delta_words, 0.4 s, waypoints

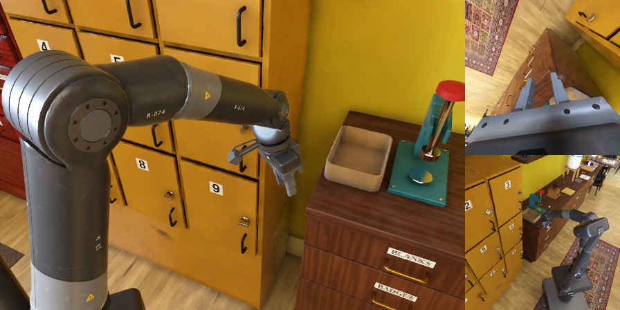R 108 605 628, 24 97 5, -42 6 91, 34. Camera 811, -2 63 77, 100 3 0

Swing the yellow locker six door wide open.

R left 96 down 40 away 133 tipaway 10 ccw 7 tipright 15
